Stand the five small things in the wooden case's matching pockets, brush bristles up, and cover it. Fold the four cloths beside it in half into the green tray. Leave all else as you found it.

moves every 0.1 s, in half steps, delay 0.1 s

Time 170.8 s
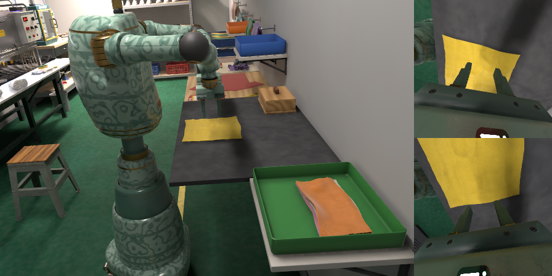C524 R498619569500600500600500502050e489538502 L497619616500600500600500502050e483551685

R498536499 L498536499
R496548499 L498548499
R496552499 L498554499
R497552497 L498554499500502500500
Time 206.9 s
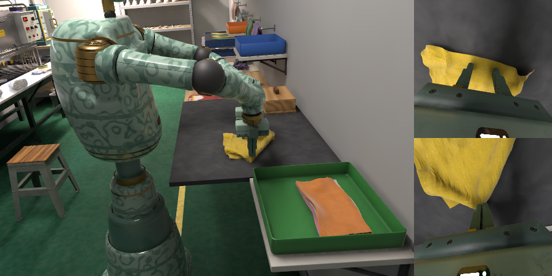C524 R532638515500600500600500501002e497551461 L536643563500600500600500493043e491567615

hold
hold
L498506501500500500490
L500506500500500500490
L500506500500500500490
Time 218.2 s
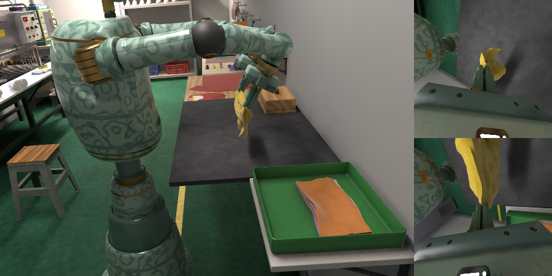C524 R528592516453588500588547502002e499528471 L527592564454589499589546502003e498538610

hold
hold
hold
hold
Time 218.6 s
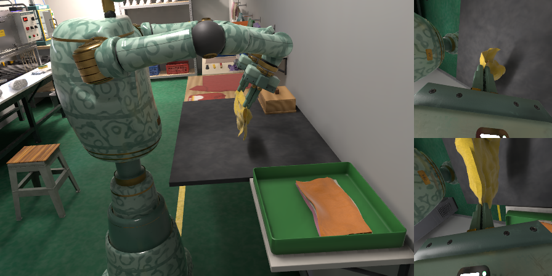C524 R528592516453588500588547502002e499528471 L527592564454589499589546502003e498538610

hold
hold
hold
hold
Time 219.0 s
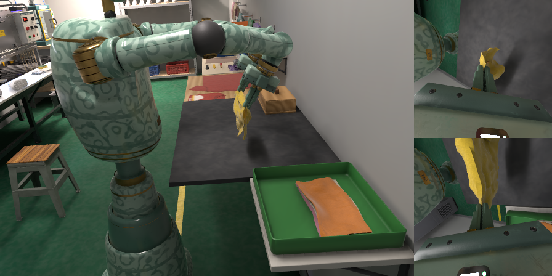C524 R528592516453588500588547502002e499528470 L527592564454589499589546502003e498538610

hold
hold
hold
hold
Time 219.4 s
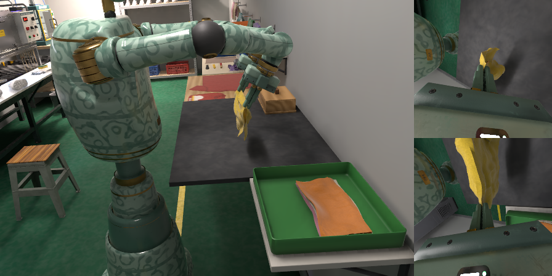C524 R528592516453588500588547502002e499528470 L527592564454589499589546502003e498538610

hold
hold
hold
hold
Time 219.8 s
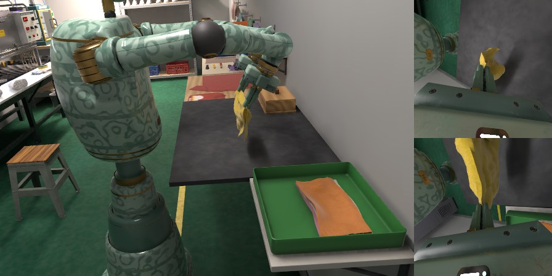C524 R528592516453588500588547502002e499528470 L527592564454589499589546502003e498538610

B501497500
B502490500
B504481500
B506471500
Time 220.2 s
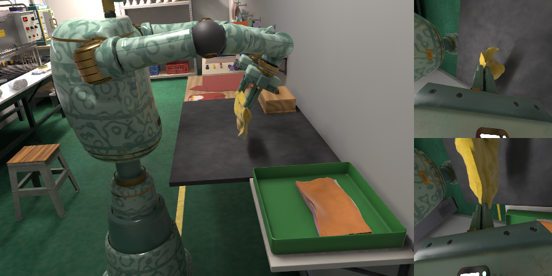C524 R528592512453588499588547501002e500528466 L528592560454589499589546502003e499538606

B507463500
B509456500
B511450500
B512445501
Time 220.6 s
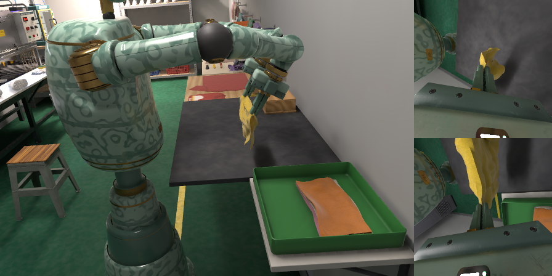C524 R533592492453588499588547501002e504528447 L532592540454589499589546502003e503538587

B512440500
B513437500
B513435500
B513435500
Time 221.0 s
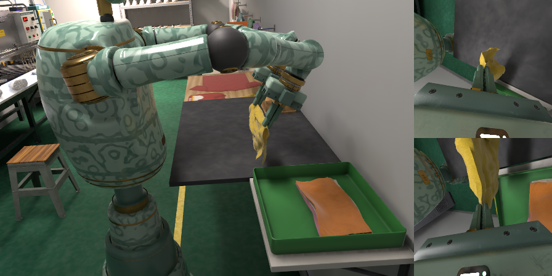C524 R539592464453588500588547502002e510528420 L538592512454589499589546502003e509538559

B513436500
B513439500
B512443500
B511447500
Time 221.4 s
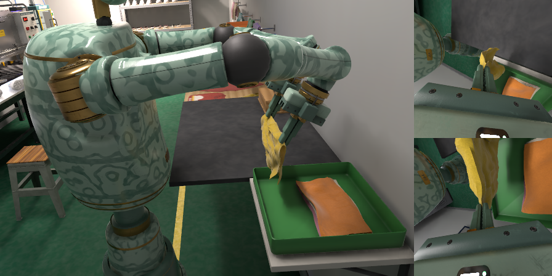C524 R545592437453588500588547502002e516528392 L544592485454589499589546502003e515538532

B510453501
B508460501
R499498502 B506468500
B505476499
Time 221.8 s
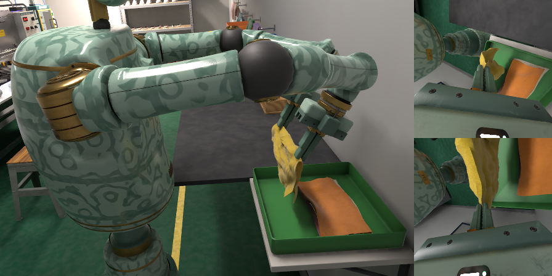C524 R549592419453588500588547502002e520528374 L548592467454589499589546502003e519538514

B503485500
hold
hold
hold
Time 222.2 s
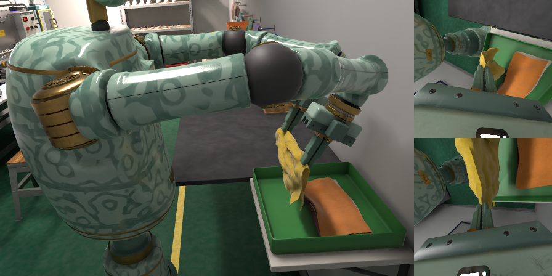C524 R550592415453588500588547502002e521528370 L549592463454589499589546502003e520538510

hold
hold
hold
hold
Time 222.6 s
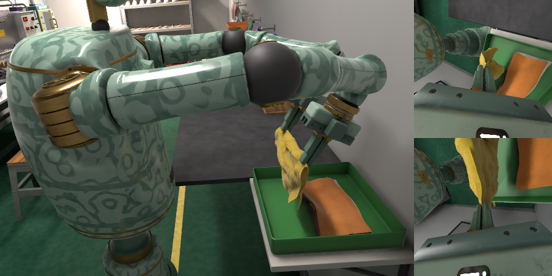C524 R550592415453588500588547502002e521528370 L549592463454589499589546502003e520538510

hold
R506500500500500494500 L508500500501500496500
R518502499501500487500 L520502499501500489500
R535502499501500481500 L535502499499500480500
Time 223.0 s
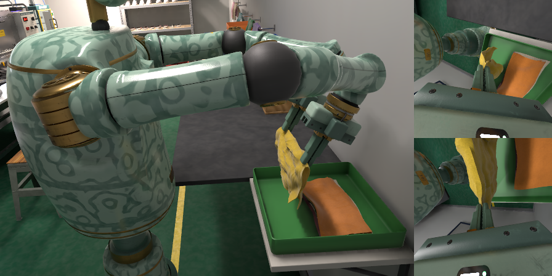C524 R552592415457590500590543502002e521528370 L551593463457590500590543502003e520538509

R548504500499500473500 L548504502499500471500
R556506502500500467500 L554504502500500467500
R560506501501500465500 L558504501501500467500
R560504499501500465500 L560504499501500465500
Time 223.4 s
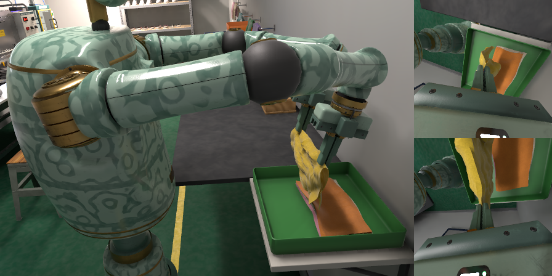C524 R564593416479598500598521502002e521527370 L563594464479598500598521502003e520539510

R560504499501500465500 L560504499501502465500
R560504501499500465500 L560504501499502465500
R560504501499500465500 L560502501499500465500
R560504501501500465500 L560502501501500465500
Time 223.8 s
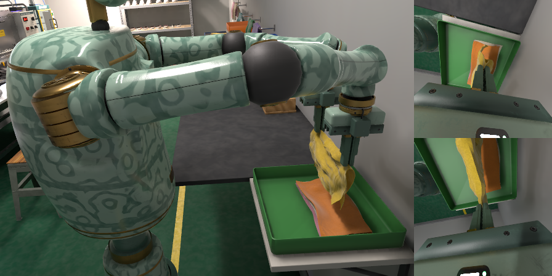C524 R578594416504600500600496502002e521528369 L577595464504600500600496502003e519540510

R556504500501500465500 L558504499501500465500
R549508499501500465500 L551508499498500463500
R544512501501500465500 L544510501498500463500
R539514500499500465500 L540514502501500465500
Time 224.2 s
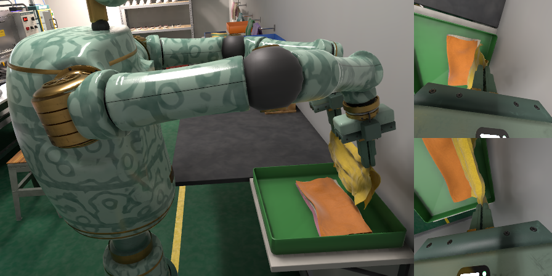C524 R589596416530595501595470501002e521530366 L588596464531595501595469502003e519544513

R535516501500500467500 L535516499500500467500
R527522501501498473500 L527522499499500473500
R516528500501498479500 L516530500501500479500
R506534500500500485500 L508534500500500485500
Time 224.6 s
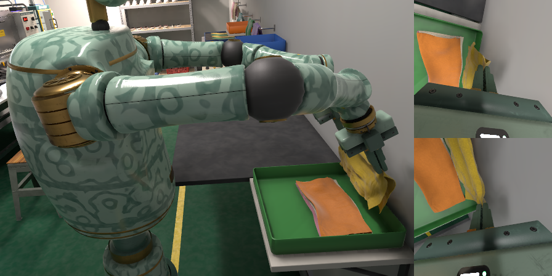C524 R595601416549587501587451502002e521533364 L595602464549587501587451501003e518548515

R498536501500500492500 L500536500500500492500
R489538499501500496500 L490536501
R483536498 L482536501499500498500
R477534500 L477534500
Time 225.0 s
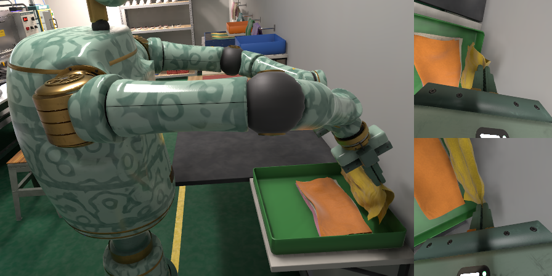C524 R594610416553585502585447501002e521538363 L593610464553585501585447502003e517553517

R475534500 L475534500e495510512
R473532499 L473532499
R470532498 L471530499
R471528499 L469530500
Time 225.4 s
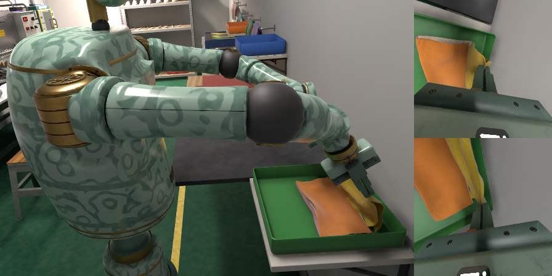C524 R588617416553585501585447501002e520541361 L588617464553585501585447502003e516556519

R469526500 L469528500
R467528500 L467528500
R467528499 L467528500
R467526499 L467526500
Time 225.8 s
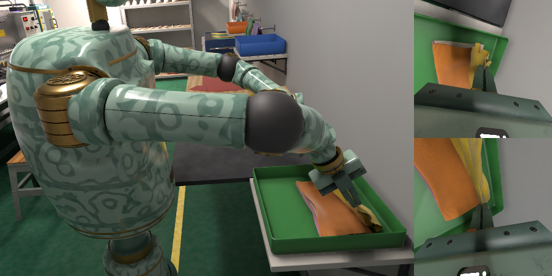C524 R581624416553585502585447501002e520543359 L581624464553585501585447502003e514560522

R467526500 L467526499
R467526500 L467528500
R467526499 L467526500
R467524499 L467524500
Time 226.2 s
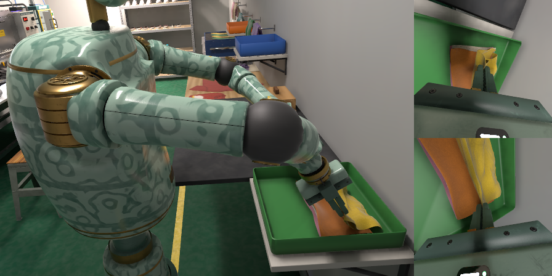C524 R574630416553585502585447502002e519546358 L573630464553585501585447501003e512563524

R467520499 L467520500
R469518500 L468518498
R471516499 L469516500
R477512500 L478512502
